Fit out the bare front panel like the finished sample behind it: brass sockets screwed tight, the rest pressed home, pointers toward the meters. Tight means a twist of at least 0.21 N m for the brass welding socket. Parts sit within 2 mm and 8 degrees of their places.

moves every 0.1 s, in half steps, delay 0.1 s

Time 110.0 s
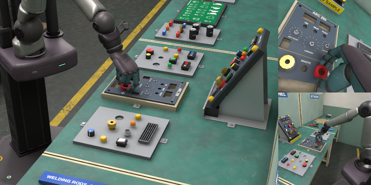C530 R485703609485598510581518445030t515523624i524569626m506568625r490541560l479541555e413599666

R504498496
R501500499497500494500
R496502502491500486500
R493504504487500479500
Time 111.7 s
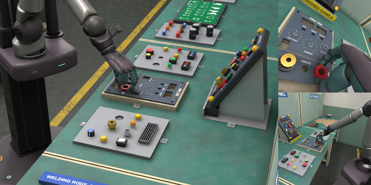C530 R485704609502600499583498444030t515523624i524569625m506567626r490541559l478541554e407597667

Rt500494500i500505500m500505500
hold
hold
Rt500496500
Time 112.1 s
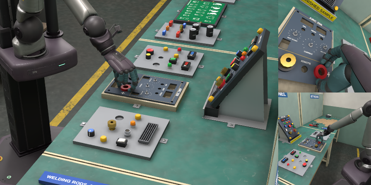C530 R485704609502600499583498444038t515520624i524574625m506573626r490541561l478541555e407597667

Rt500496500
R497500503t500495501
hold
R497498503
R497496500t500499500i500501500m500503500
R497488500t500503500r500500501l501500501
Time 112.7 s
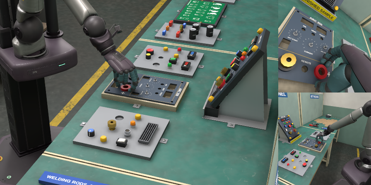C530 R485704609502600499583498444043t515515625i524574625m506573626r490541561l478541555e407597667

R497478497t500506500i499498500m500499500r500499506l501498505
R494470480500492500500m500496499r500499504l501498504
R491466458500484500500m500498500r500500504l500499503
R485472423500472500500r500500501
